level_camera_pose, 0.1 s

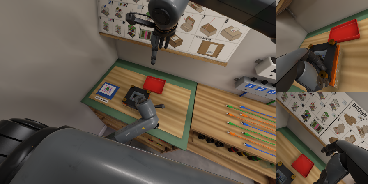R 77 261 378, 0 100 0, 27 0 96, 96, tips 17 -13 122, 29 106 123, 6 107 125, -18 107 121. L 26 611 299, 2 100 0, 28 0 -96, 18, tips 17 -30 123, 25 -64 124, 6 -65 124, -13 -42 57. Base. Head 16 56. Camera 714, 0 83 56, 100 0 0
R519565344500600500527500596096t500500500i500500500m500500500r500500500 L507653325502600500528500404018t500500500i500500500m500500500r500500500 B500500500 E500500

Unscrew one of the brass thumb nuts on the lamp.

L506653325501600500526500404004t501489497i500504499m500505498r500499500
